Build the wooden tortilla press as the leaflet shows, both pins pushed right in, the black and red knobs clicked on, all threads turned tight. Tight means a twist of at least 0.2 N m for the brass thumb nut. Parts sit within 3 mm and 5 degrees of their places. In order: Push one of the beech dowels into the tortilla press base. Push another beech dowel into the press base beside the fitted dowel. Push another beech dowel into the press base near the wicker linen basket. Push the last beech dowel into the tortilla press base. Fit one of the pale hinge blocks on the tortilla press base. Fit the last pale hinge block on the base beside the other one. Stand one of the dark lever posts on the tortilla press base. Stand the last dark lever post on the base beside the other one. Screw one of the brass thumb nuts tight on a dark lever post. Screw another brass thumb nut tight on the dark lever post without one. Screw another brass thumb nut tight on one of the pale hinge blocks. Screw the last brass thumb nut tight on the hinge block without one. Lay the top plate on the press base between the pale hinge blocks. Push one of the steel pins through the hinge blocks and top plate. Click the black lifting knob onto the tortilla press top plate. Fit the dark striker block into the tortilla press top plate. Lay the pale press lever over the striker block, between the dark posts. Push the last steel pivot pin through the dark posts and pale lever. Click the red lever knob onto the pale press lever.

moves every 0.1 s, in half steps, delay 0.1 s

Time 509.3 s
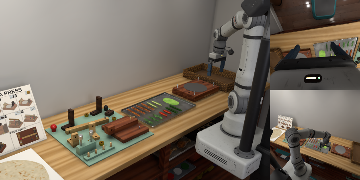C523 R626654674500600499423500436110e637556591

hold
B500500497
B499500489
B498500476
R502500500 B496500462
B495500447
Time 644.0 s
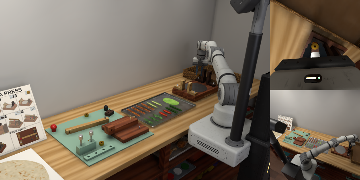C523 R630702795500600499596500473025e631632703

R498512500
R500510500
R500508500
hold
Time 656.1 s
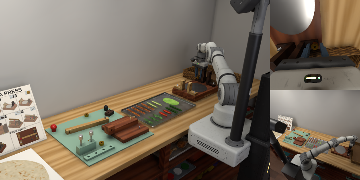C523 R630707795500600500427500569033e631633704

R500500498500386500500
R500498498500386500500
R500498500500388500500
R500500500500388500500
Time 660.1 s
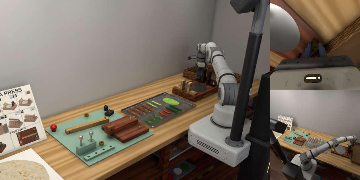C523 R630707795500600499507501600024e631633704

R500498500500614500500
R500498500500614500500
R500498500500612500500
R500498500500604500500
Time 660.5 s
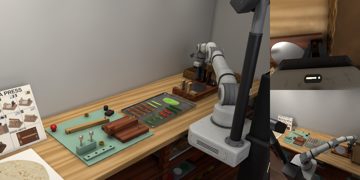C523 R630707795500600500580501560024e631633704

R500498500500566500500
R500498500500524500500
hold
hold
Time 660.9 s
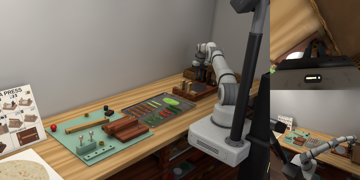C523 R630707795500600500597500525024e631633704

R500498500500500500510
R500498500500500500509
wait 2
R500500498500492500500
R500502500500454500500
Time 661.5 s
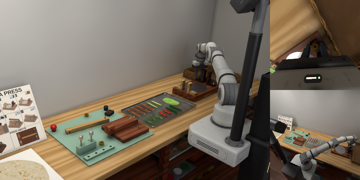C523 R630707795500600500597500525033e631633704

R500500500500412500500
R500500500500392500500
R500498500500388500500
R500500498500386500500
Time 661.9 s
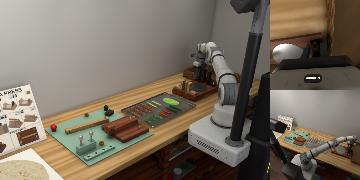C523 R630707795500600500570500571033e631633704

R500500498500386500500
R500500500500388500500
R500500500500388500500
R500500500500386500500
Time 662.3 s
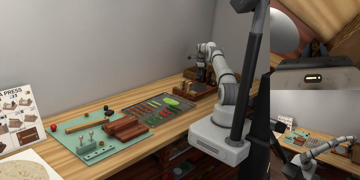C523 R630707795500600500493500600033e631633704

R500498500500386500500
R502500500500388500500
R502500500500388500500
R500500500500388500500
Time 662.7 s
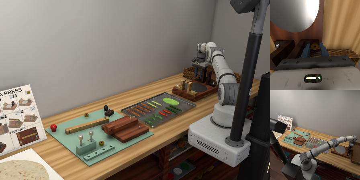C523 R630707795499600500420500560033e631633704

R500498498500388500500
R500500498500386500500
R500498500500386500500
R500500500500388500500
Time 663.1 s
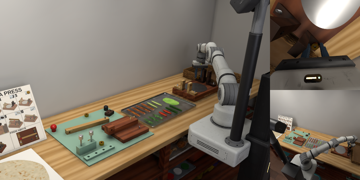C523 R630707795499600500402499480033e631633704

R500500500502388500500
R500500500502388500500
R500498500500386500500
R500500500500386498500
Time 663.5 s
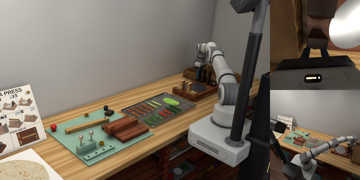C523 R630707795499600500449499414033e631633704

R500500500500388500500
R500498498500388500500
R502500500500388500500
R500500500502388500500
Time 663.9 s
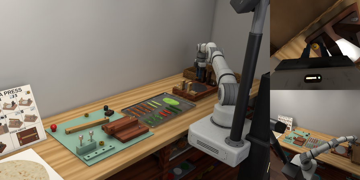C523 R630707795499600499531499405033e631633704

R500500500502394500467
R500498500500434500500
R500500500500476500500
hold
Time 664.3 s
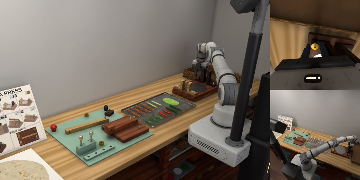C523 R630707795500600500585500447031e631633704

hold
hold
R500498500500508500500
R500498500500548500500
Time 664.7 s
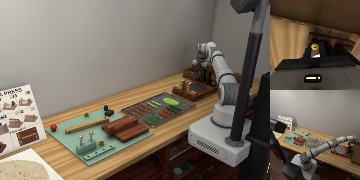C523 R630707795500600500586500449024e631633704

R500498500500590500500
R500498500500608500500
R500498500500612500500
R500498500500612500500
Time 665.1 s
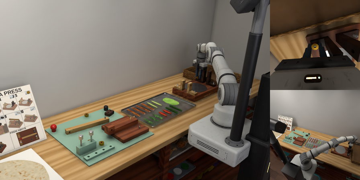C523 R630707795500600500546500411024e631633704

R500498500500612500500
R500498500500614500500
R500498500500614500500
R500498500500612500500
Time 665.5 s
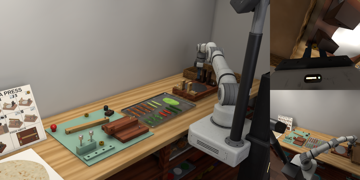C523 R630707795500600500465500406024e631633704

R500498500500612500500
R500498500500614500500
R500498500500614500500
R500498500500612500500
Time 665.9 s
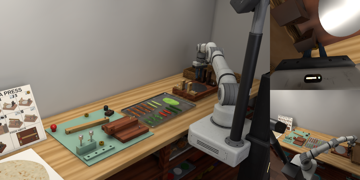C523 R630707795500600499406500465024e631633704

R500498500500612500500
R500498500500614500500
R500498500500614500500
R500498500500612500500
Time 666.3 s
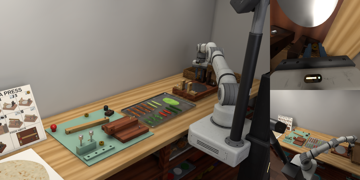C523 R630707795500600499411500547024e631633704

R500498500500612500500
R500498500500614500500
R500498500500614500500
R500498500500612500500
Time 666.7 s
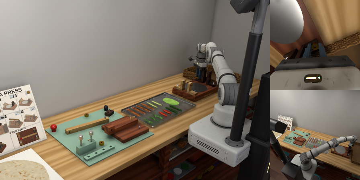C523 R630707795500600500476500597024e631633704

R500498500500612500500
R500498500500614500500
R500498500500614500500
R500498500500612500500
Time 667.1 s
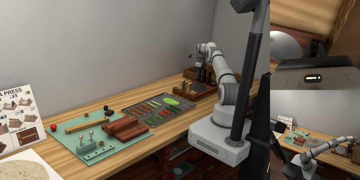C523 R630707795500600500557500582024e631633704

R500498500500604500500
R500498500500566500500
R500498500500524500500
hold
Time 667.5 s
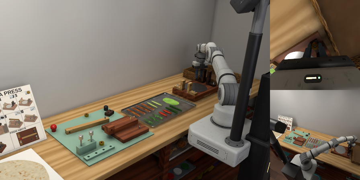C523 R630707795500600500596500526024e631633704

hold
R500498500500500502510
R500498500500500502509
R500498500500500500500
hold
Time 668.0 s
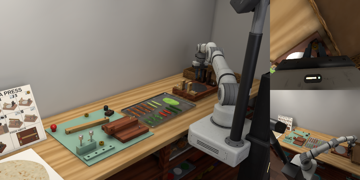C523 R630707795500600500597500525029e631633704

R500500498500492500500
R500502498500452500500
R500500500500408500500
R500500500500388500500
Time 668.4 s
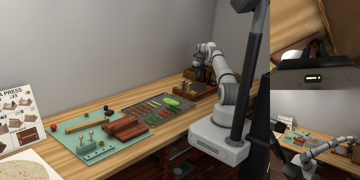C523 R630707795500600500588500547033e631633704

R500500500500384500500
R500500500500384500500
R500500500500384500500
R500500500500384500500
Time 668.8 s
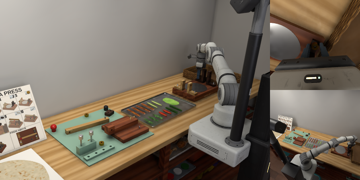C523 R630707795500600500521500598033e631633704

R500498498500384500500
R500498498500382500500
R502500500500382500500
R502500500500384500500
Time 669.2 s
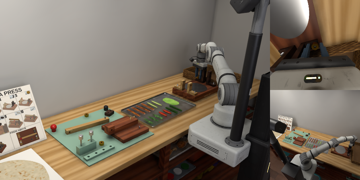C523 R630707795499600500438500579033e631632704

R500500500500384500500
R500498500500384500500
R500500500500384500500
R500500500500384500500
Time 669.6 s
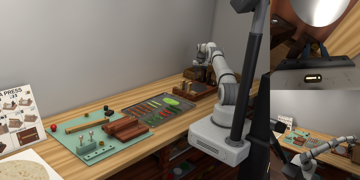C523 R630707795499600500400499503033e631633704

R500500498500384498500
R500498498502384498500
R500498500500392500467
R500500500500432500500
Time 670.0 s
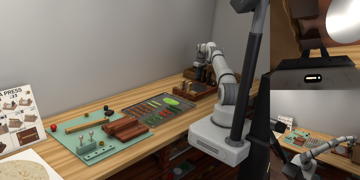C523 R630707795500600500432500426033e631632704

R500502500500474500500
hold
hold
hold
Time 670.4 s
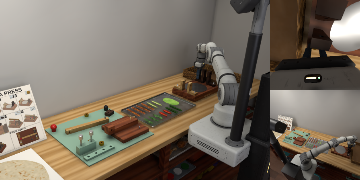C523 R630707795500600500449500414025e631633704

R500498500500510500500
R500498500500548500500
R500498500500590500500
R500498500500610500500
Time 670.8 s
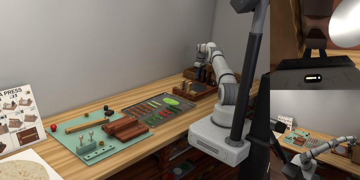C523 R630707795500600500430500429024e631633704

R500498500500614500500
R500498500500614500500
R500498500500614500500
R500498500500614500500
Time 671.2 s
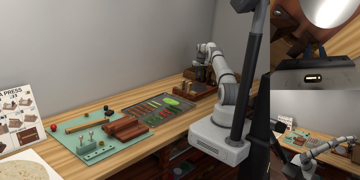C523 R630707795500600500400500506024e631633704

R500498500500614500500
R500498500500614500500
R500498500500616500500
R500498500500616500500
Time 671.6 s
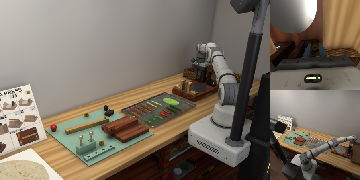C523 R630708795500600499439500579024e631633704

R500498500500614500500
R500498500500614500500
R500498500500614500500
R500498500500614500500
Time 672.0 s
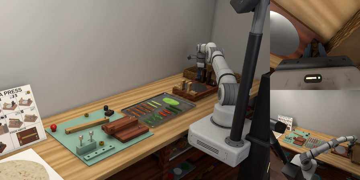C523 R630708795500600499520501598024e631633704

R500498500500608500500
R500498500500570500500
hold
hold
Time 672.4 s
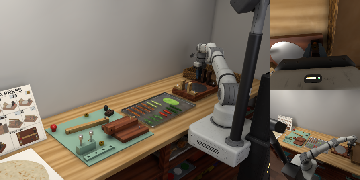C523 R630707795500600499573501568024e631634704

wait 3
R500498498500500500500
hold
hold
R500498498500526500500
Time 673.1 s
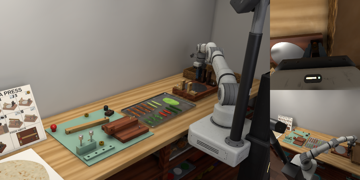C523 R630707795500600499573501568024e631633704

R500498498500546500500
R500498500500534500500
R500498500
hold
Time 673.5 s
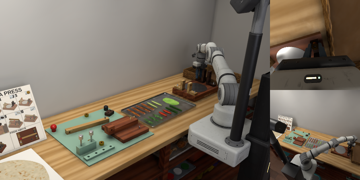C523 R630707795500600499586501552023e631633704

R500498500500504500500
hold
R500498500500504500511
hold
hold
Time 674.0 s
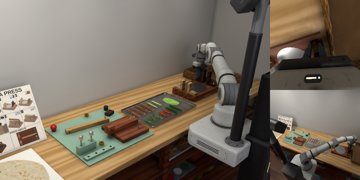C523 R630707795500600499586501551023e631633704

hold
hold
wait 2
R500480498
R498458496500498500504
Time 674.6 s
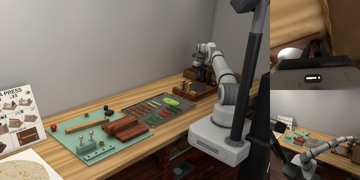C523 R630707795500600499587501550034e631633704

R487440481500496500500
R472438461500492500500
R449450435500486500500
R433470411500482500500
